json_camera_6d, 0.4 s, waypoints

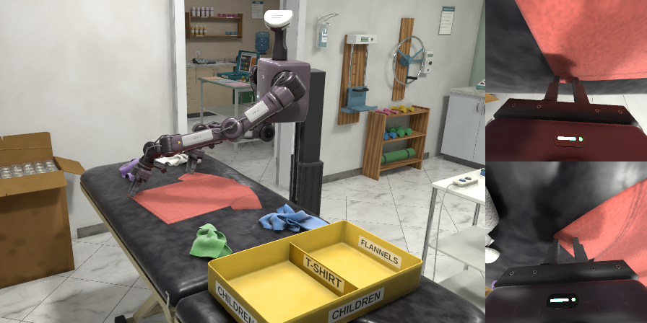R -263 47 2182, -25 96 11, 62 25 -74, 26. L -481 135 1898, -46 89 7, 41 28 -86, 26. Base. Camera 1576, 2 -95 -31
{"right": {"position": [-0.263, 0.047, 2.182], "rotation": [0.742, 0.117, 0.660, 0.622, 0.250, -0.742], "gripper": 0.026}, "left": {"position": [-0.481, 0.135, 1.898], "rotation": [0.787, 0.366, 0.497, 0.415, 0.283, -0.865], "gripper": 0.026}, "base": [0.000, 0.000, 0.000]}

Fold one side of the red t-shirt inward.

{"right": {"position": [-0.262, 0.051, 2.179], "rotation": [0.743, 0.113, 0.659, 0.621, 0.249, -0.743], "gripper": 0.016}, "left": {"position": [-0.478, 0.141, 1.897], "rotation": [0.794, 0.357, 0.493, 0.410, 0.284, -0.867], "gripper": 0.016}, "base": [0.000, 0.000, 0.000]}
